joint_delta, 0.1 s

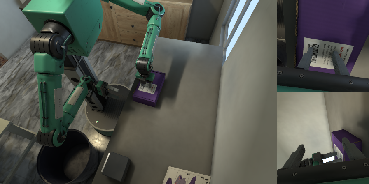R joints 5 52 -94 131 -77 -97 13, 285 -222 972, 98 -13 -17, -17 3 -99, 90. L joints 65 7 -100 96 62 -80 -4, 439 -84 906, 4 0 -100, 99 -13 4, 46. Torso joints 798. Base. Camera 595 -663 1812, -19 49 -85, 97 22 -9

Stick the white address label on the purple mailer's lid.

R501501501500502501501500 L495500497493496505496500 B500500500
